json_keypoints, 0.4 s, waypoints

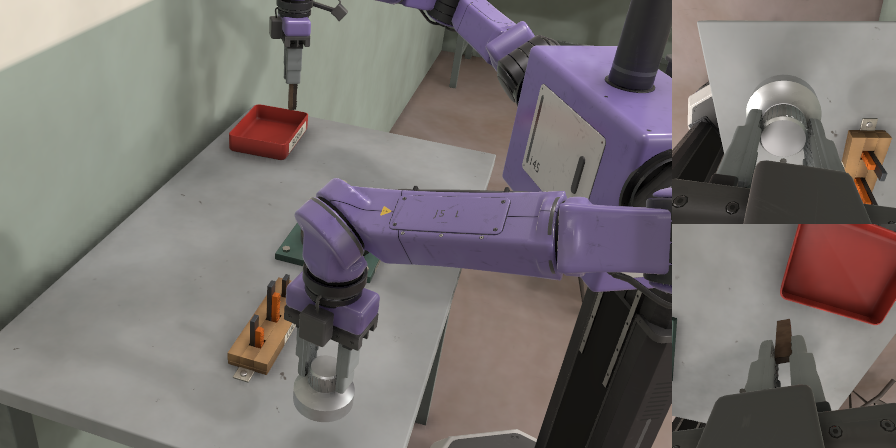R 456 -491 191, 0 2 -100, 2 -100 -2, 15. L 520 255 116, 0 -1 -100, 77 -64 0, 40. Base. Camera 674 861 722, -20 -82 -54, -98 19 7
{"right": {"points": [455.8, -493.6, 311.2, 455.2, -473.8, 191.5, 455.8, -509.0, 190.9]}, "left": {"points": [520.5, 256.2, 235.5, 543.6, 236.1, 115.7, 497.4, 274.6, 115.4]}, "base": [0.0, 0.0, 0.000]}

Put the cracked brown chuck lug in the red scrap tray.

{"right": {"points": [475.0, -586.8, 257.5, 475.2, -576.0, 137.6, 474.5, -596.1, 137.5]}, "left": {"points": [520.4, 256.2, 236.2, 539.7, 239.4, 116.3, 501.1, 271.5, 116.1]}, "base": [-0.1, 0.0, 0.000]}
